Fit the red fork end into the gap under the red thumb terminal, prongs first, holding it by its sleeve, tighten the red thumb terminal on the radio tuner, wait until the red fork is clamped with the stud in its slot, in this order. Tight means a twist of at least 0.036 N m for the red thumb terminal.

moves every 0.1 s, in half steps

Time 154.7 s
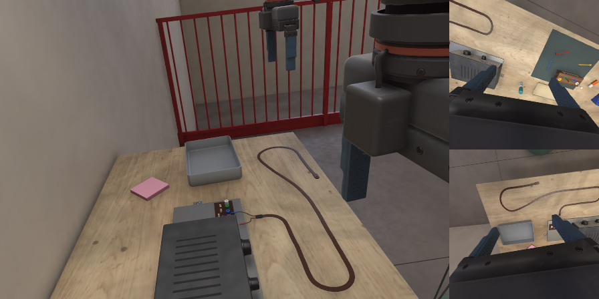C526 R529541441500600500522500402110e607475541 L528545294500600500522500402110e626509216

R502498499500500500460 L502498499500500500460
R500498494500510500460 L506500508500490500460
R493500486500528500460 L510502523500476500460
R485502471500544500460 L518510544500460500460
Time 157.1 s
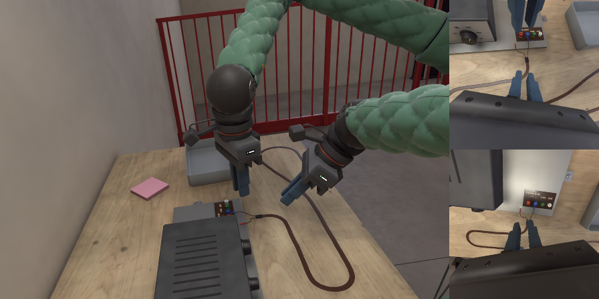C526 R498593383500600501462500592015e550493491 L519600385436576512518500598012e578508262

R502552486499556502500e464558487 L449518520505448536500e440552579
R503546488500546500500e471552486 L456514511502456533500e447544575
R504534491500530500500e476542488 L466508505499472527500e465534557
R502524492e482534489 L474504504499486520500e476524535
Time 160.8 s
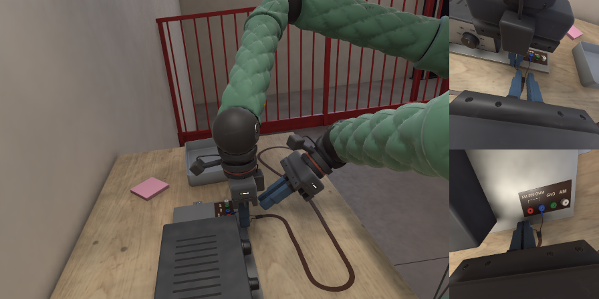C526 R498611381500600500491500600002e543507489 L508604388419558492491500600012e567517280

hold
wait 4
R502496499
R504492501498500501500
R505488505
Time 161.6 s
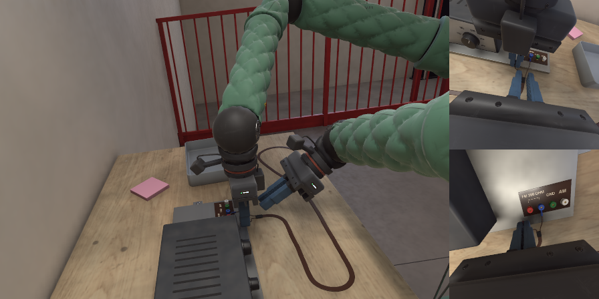C526 R499610381499600499491501600002e543506490 L508604388419558492491500600012e567517280

R503488511498500501500
R503494513496500501500
R503498513496500501500
R501498511498500501500
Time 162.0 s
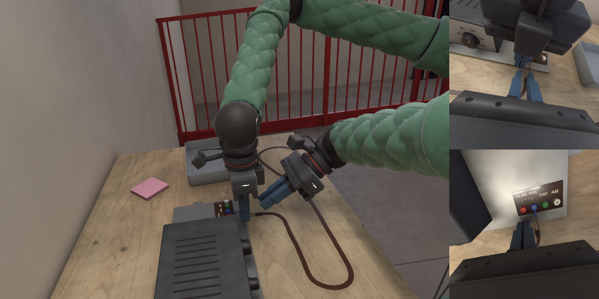C526 R499609384499600496490503599002e545507494 L508604388419558492491500600012e567517280

R500498508
R501498504499500502500
R501498502
hold
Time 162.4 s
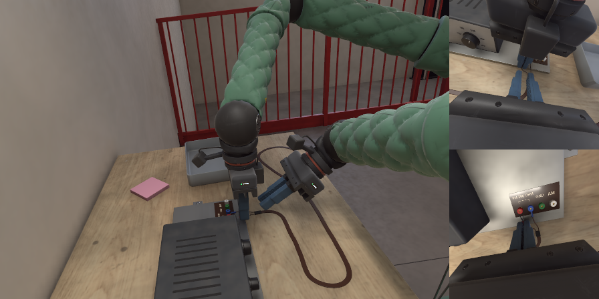C526 R498610385498600496490504599002e545507496 L508604388419558492491500600012e567517279

hold
hold
R501496498
R497496497499498502500e490520497
R494498498e490520497
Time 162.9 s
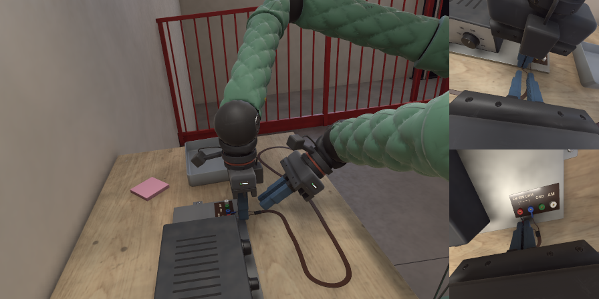C526 R498609385497600496490504599002e545507496 L508604388419558492491500600012e567517279

R494498500
R492496498
R493496496
R493498496
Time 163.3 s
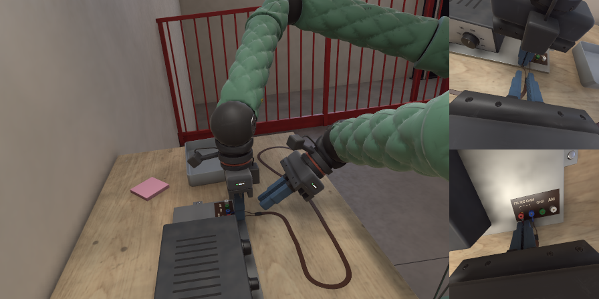C526 R496610385497600495490504599002e545508495 L508604388419558492491500600012e567517279

R492496498
R494496498
hold
hold
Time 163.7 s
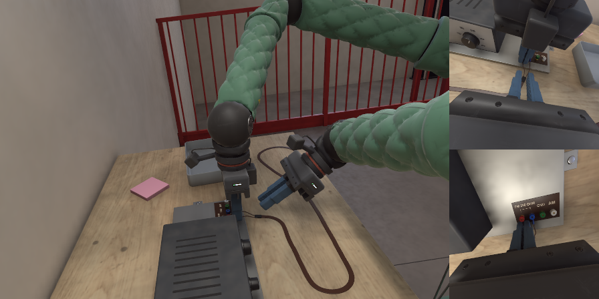C526 R494610385497600495490504599002e545508495 L508604388419558492491500600012e567517279

L484504498
L468512498
L468516498
L478516498499500502500
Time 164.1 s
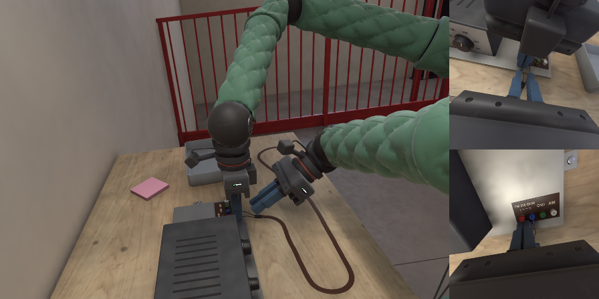C526 R494610385497600496490504599002e545508495 L503606388419558492490500600012e566520280

L486514498e492520508
L492512500e493512511
L494510498e494514507
L498508499
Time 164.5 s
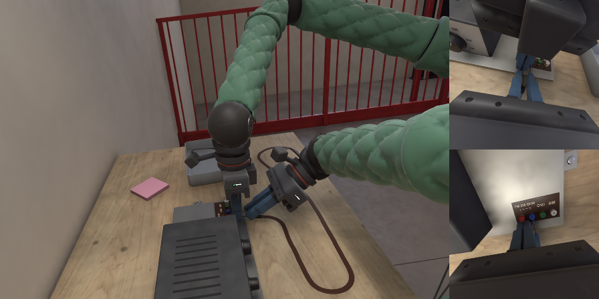C526 R494610385497600495489504599002e545508495 L500610387418557492490500600012e565521281

L501504498
hold
L502498499
L502498501500500500488
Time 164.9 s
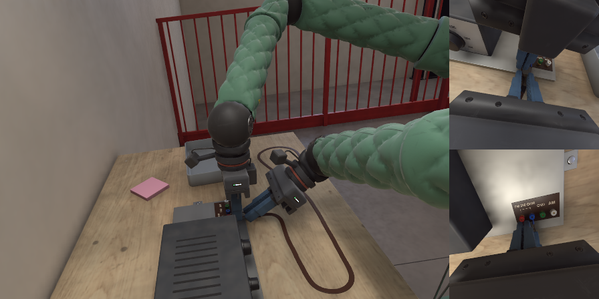C526 R494610385497600495490504599002e545508495 L500611387418557492490500600012e565522281

hold
hold
hold
hold
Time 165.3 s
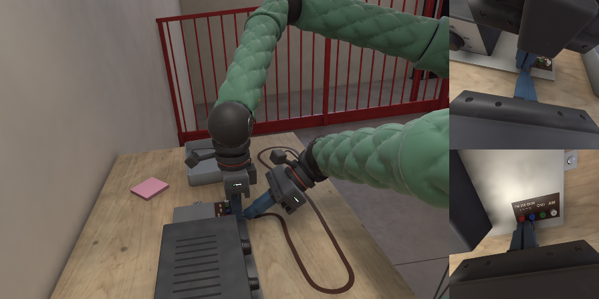C526 R494610385497600495490504599002e545508495 L500611388418557492490500600000e565522281

hold
R501496498500500500510
R501496498500500500507
hold
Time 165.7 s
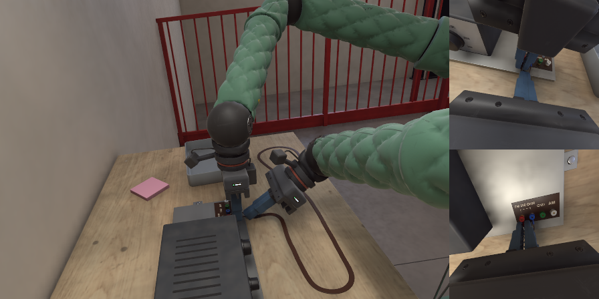C526 R494610385497600495490504599004e545508495 L500611388418557492490500600000e565522281

hold
R504494499
R504490499 L501496498
R502484499
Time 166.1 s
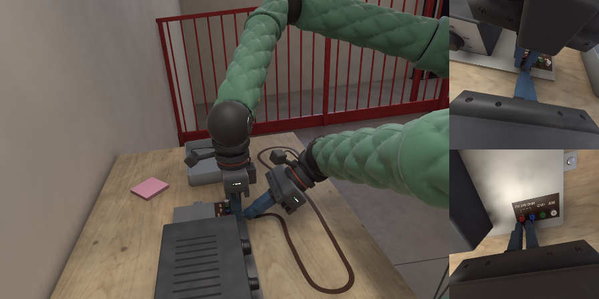C526 R494609385497600495490504599008e545508495 L499611388418557492490500600000e565522281

R502480499
R501480498502484501506 L502498499
R499486498506452502500e488518489
R499492498508424502500e484528490
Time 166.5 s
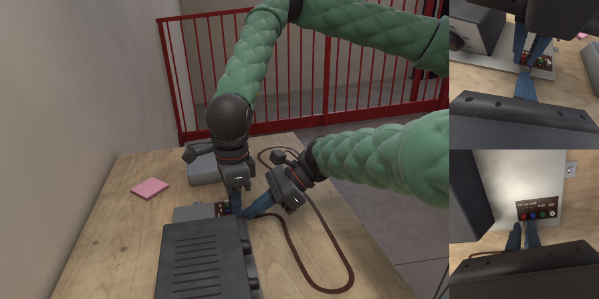C526 R494606385497600497473502596014e545507495 L499611387418557492490500600000e565522281

R497496497506406502500e485532494
R497494497502398501500
R497494497500394500500
R497494495500394500500
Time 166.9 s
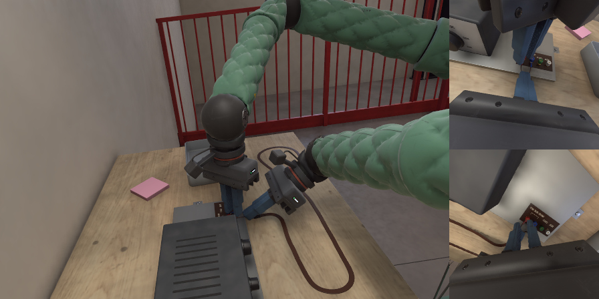C526 R493605384498600498420500560014e544511496 L499611387418557492490500600000e565522281

R499496496502396501500e489514487
R501496496502392501500
R501498498502394501500e490508483
R501500498502394501500
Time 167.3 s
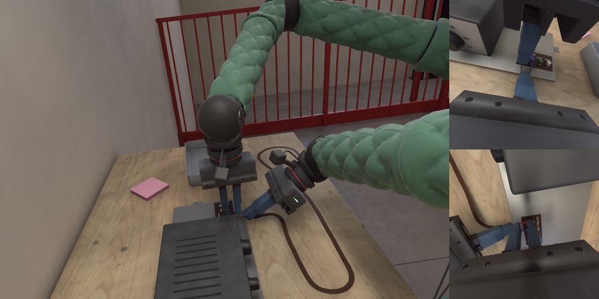C526 R492605384500600499404500474014e543511494 L499611387418557492490500600000e565522281

R501498498502396501500e491508485
R501500498500398500500
R501500498499410502500e493508488
R502500501499432502500
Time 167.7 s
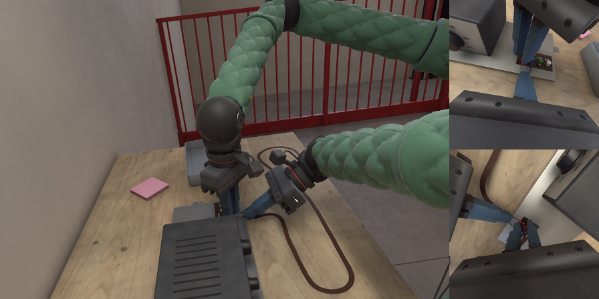C526 R492606384500600499447499415014e543511494 L499611387418557492490500600000e565522281

R502502499502464501500
R502508499502488501500e489510485
R502508499e491506485
R502504499e493506488
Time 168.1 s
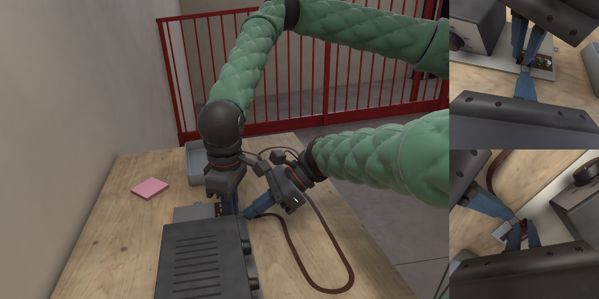C526 R492608384500600500462500407014e543511493 L499611387418557492490500600000e565522281

R502500499
hold
hold
R502496499500500500493
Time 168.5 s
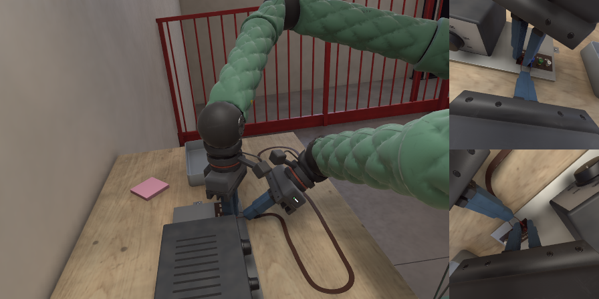C526 R492608384500600500462500408014e543511492 L499611387418557492490500600000e565522281

hold
hold
hold
R502496499500510500497
R501496496500550500500
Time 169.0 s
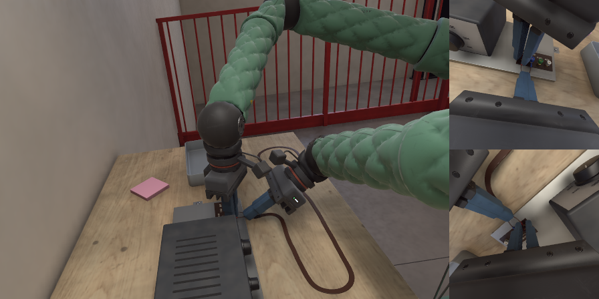C526 R492608384500600500459500409009e543511492 L499611387418557492490500600000e565522281

R500496494500590500500e494492476
R497496495500606500500e493494478
R497496495500608500500e492502481
R497496497500608500500e491510487
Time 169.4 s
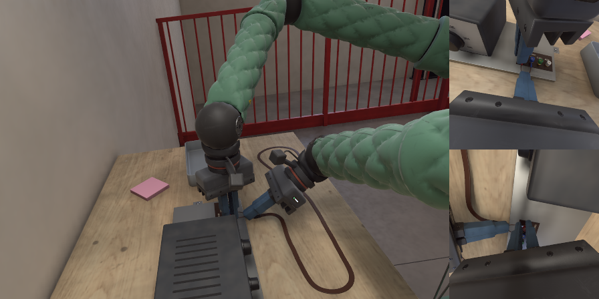C526 R491608383500600499408500460009e543507490 L499611387418557492490500600000e565522281

R496496499500608500500e490516489
R496496499502610501500e490514489
R498496501502610501500e490514489
R498496501500608500500e492512492
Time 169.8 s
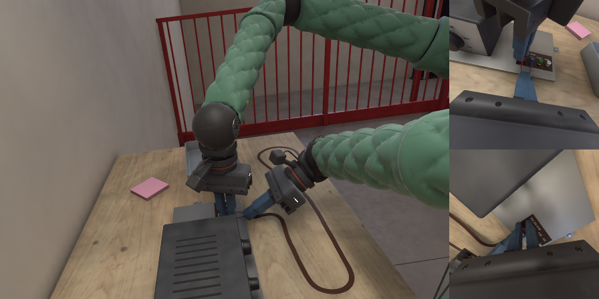C526 R489608383500600500405500531009e543507489 L499611387418557492490500600000e565522281

R499496504500606500505e492512492
R501496502500578500504
R502496501500536500500e492512490
hold
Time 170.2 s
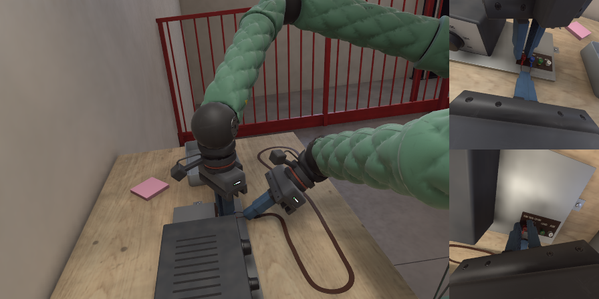C526 R489608384500600499445501583013e543507489 L499611387418557492490500600000e565522281

hold
R502498499502470501500
R505498495502424501500e486532496
R508496494500394500500
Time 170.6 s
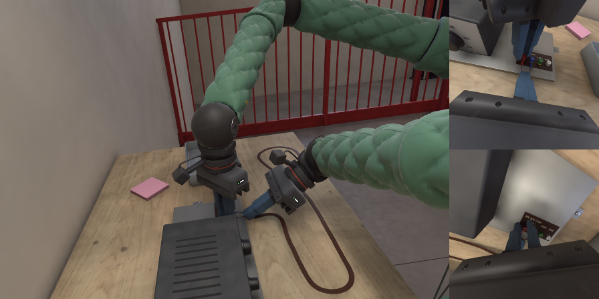C526 R489608383500600500431500572013e542509490 L499611387418557492490500600000e565522281

R509498496500392500500
R509496498500392500500e493512494
R509496498500392500500e494508492
R509496498500392500500e493512494
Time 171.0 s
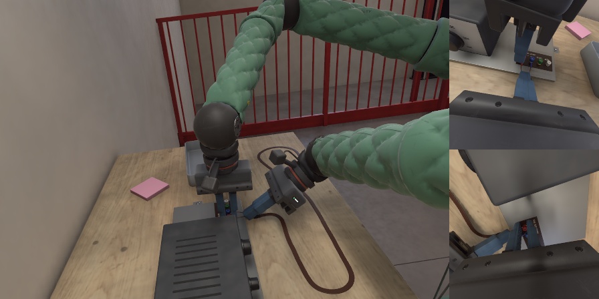C526 R490608383500600500401500489013e542510491 L499611387418557492490500600000e565522281

R508498500500390500500e493512494
R508498502500392500500e495512497
R507496504500390500500e495512497
R505496503500406500494e495512497
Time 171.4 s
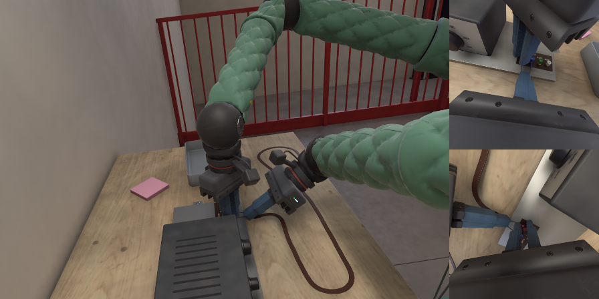C526 R491608383500600500433500426013e542511492 L499611387418557492490500600000e565522281

R504496501500446500500
R504496499500484500500
hold
R503496497500514500500
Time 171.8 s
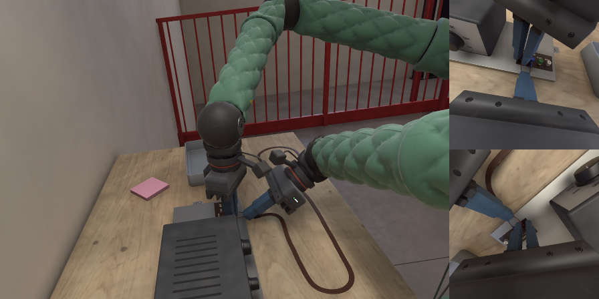C526 R492608384500600500462500407009e542511492 L499611387418557492490500600000e565522281

R502496494500556500497
R500496494500592500500e494490476
R498496493500606500500e493494478
R497496495500608500500e492506483
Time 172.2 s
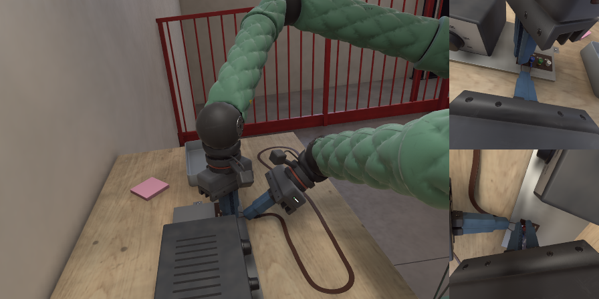C526 R491608383500600500417500444008e543507490 L499611387418557492490500600000e565522281

R497496497500610500500e489516487
R497496497500608500500e490516491
R496496499500608500500e492512492
R498496499500608500500e492514492
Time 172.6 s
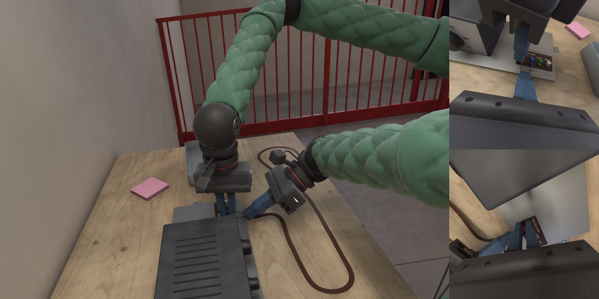C526 R490608383500600500403500522008e543507489 L499611388418557492490500600000e565522281

R498496501500610500500e492514492
R498496501500608500504e492512492
R499496502500576500500
R502496499500530500500
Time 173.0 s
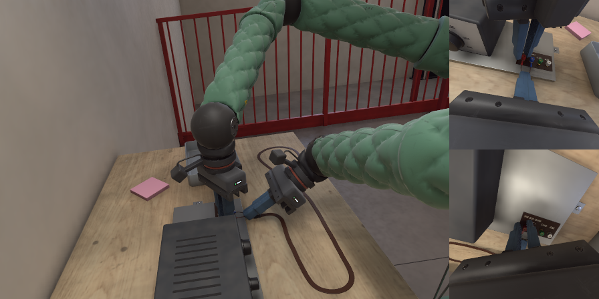C526 R489608383500600499439501579012e543507489 L499611387418557492490500600000e565522281

hold
hold
R502498499500466500500e488528497
R505496497500420500500
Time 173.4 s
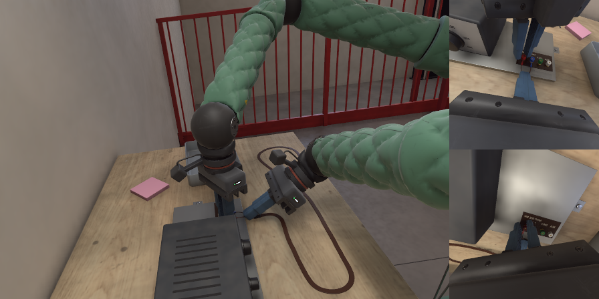C526 R489608383500600499442501581012e542508490 L499611387418557492490500600000e565522281

R507498496500394500500
R509496496499390502500
R509496496499392502500
R509496498500392500500e492514492
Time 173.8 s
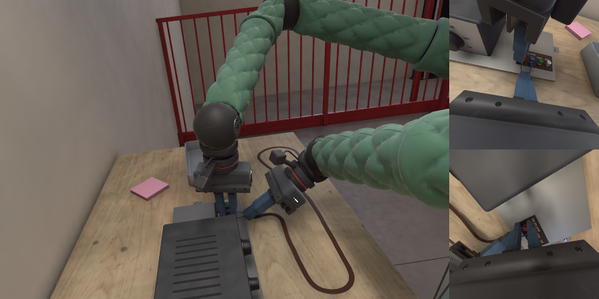C526 R490608383500600499400500507012e542511491 L499611387418557492490500600000e565522281

R508498500500390500500e494510492
R508498500500392500500e494510492
R508496502500392500500e495512497
R508496502499394502500e495512497
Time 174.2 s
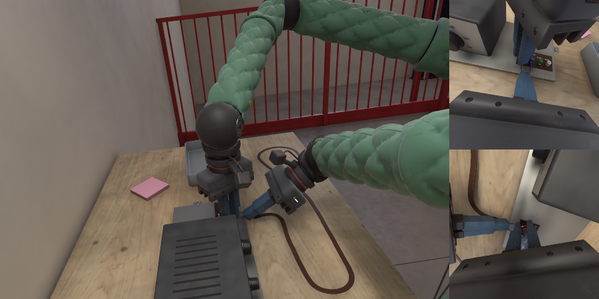C526 R491608383500600500421500439012e542511492 L499611387418557492490500600000e565522281

R505496503499408502494e495512497
R504496501500450500500
hold
hold
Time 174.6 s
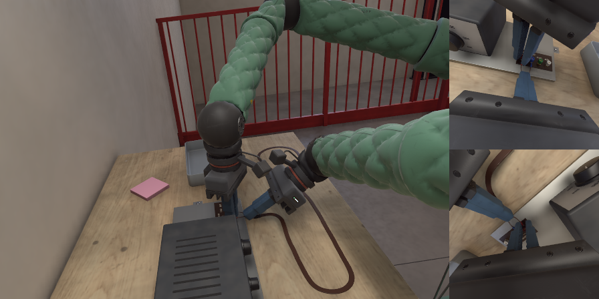C526 R492608384500600499462499408009e543511493 L499611388418557492490500600000e565522281

R501498496500516500500
R501498496500558500497
R500498494500594500500e494490476
R498498493502606501500e491498477
